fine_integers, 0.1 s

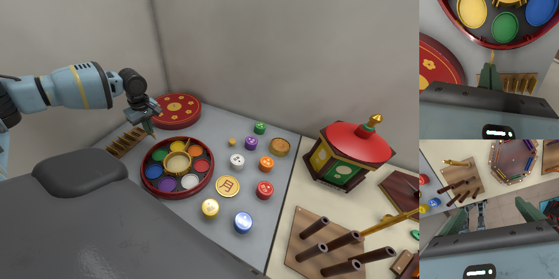R 389 -290 282, 1 1 -100, 0 -100 -1, 110. L 439 521 79, 1 1 -100, -98 18 0, 2. Base. Head 34 46. Camera 168 45 540, 57 39 -72, 56 -83 0
38917,-29009,28185,-31352,-14,-116,11000,43937,52077,7926,-20037,24074,45,193,0,0,0,5965,8041

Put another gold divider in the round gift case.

38925,-29005,28187,-31353,-14,-117,11000,44259,47287,7806,-18758,25192,37,0,-3,3,0,5945,8034
